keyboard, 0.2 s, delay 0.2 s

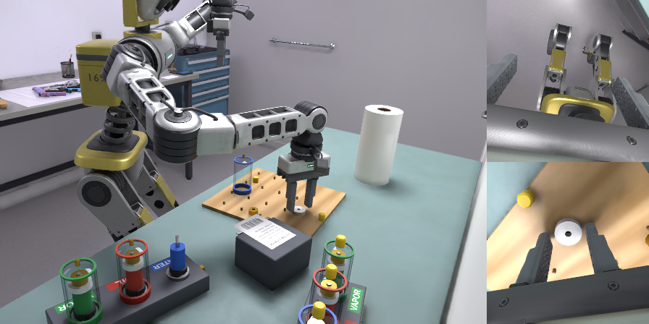R 151 442 800, 0 100 0, -90 0 -44, 39. L -61 188 1259, 0 100 0, 0 0 -100, 110. Base. Camera 476, 2 39 92, 100 -5 0

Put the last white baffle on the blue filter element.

R> f1
